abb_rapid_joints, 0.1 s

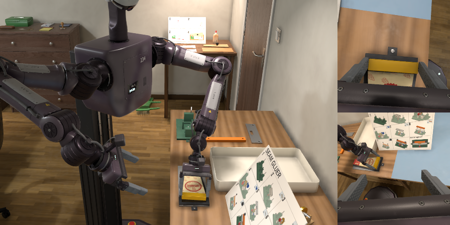R joints 49 120 -64 122 -27 45 -100, 384 -359 1149, 39 66 -64, 70 -66 -25, 110. L joints 76 28 -124 101 -24 -18 -88, 402 1 833, 17 -41 -90, -86 -50 7, 99. Torso joints 833. Base. Camera 860 -1002 1740, -45 78 -44, 86 51 1
T_ROB_R: MoveAbsJ [48.9,119.7,-64.1,121.7,-27.5,44.6,-100.1], vmax, fine, tool0;
T_ROB_R: g_MoveTo 110.0;
T_ROB_L: MoveAbsJ [76.1,28.2,-124.0,100.7,-23.8,-17.9,-88.2], vmax, fine, tool0;
T_ROB_L: g_MoveTo 99.4;
Set_torso [832.7];
Set_base [0.0,0.0,0.0];

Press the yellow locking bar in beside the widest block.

T_ROB_L: MoveAbsJ [75.7,28.4,-124.0,100.1,-23.6,-16.7,-88.4], vmax, fine, tool0;
T_ROB_L: g_MoveTo 87.5;
Set_base [0.0,0.1,0.0];
